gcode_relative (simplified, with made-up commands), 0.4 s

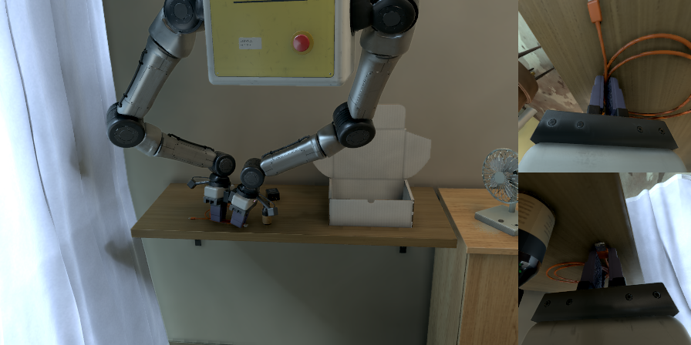R 213 211 18, 4 34 -94, -99 10 0, 14. L 228 286 15, -19 5 -98, 94 -27 -20, 8. Base. Camera -1110 -295 683, 89 29 -34, 30 -95 -4

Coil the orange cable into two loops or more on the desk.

T1 G91 G1 X0.0 Y0.0 Z0.0 A0.0 B0.0 C0.0 S10.8
T2 G91 G1 X0.5 Y0.5 Z-0.2 A0.1 B0.1 C0.0 S58.3
M100 (base) -0.1 0.1 0.1
